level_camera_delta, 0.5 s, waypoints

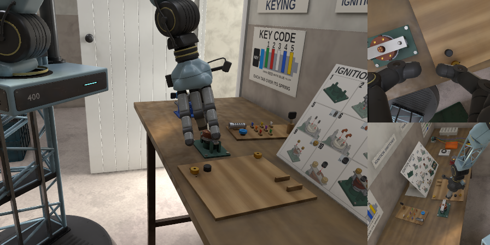R 61 270 749, 28 96 -6, -8 -5 -100, 22, tips 0 -24 157, 30 125 157, 0 21 160, -30 122 159. Camera 376, 1 33 94, 100 -3 0

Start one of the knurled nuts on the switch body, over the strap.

R483530441489412525501t500500500i500500500m500500500r500503497
